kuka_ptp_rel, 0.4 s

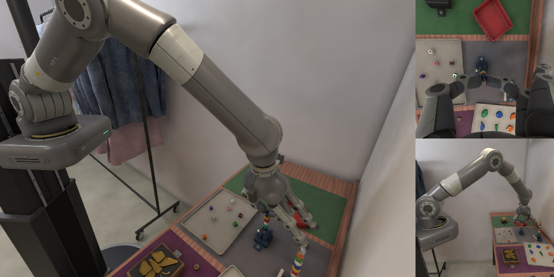R joints 26 53 18 83 -16 41 19, 737 -110 997, 22 14 -96, 75 -66 7, 8, tips 0 -17 158, 30 113 167, 0 13 160, -30 113 166. Torso joints 913. Base. Camera 588 -534 1431, -6 90 -42, 100 6 0

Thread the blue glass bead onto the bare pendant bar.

PTP_REL {A1 -0.06, A2 0.45, A3 -0.09, A4 -0.03, A5 0.08, A6 -0.47, A7 0.09}
GRIP(13.7)
SET_thumb({thumb_x 0.0, thumb_y -5.0, thumb_z 0.4})
SET_index({index_x 0.0, index_y -6.5, index_z 4.7})
SET_middle({middle_x 0.0, middle_y 6.0, middle_z 1.2})
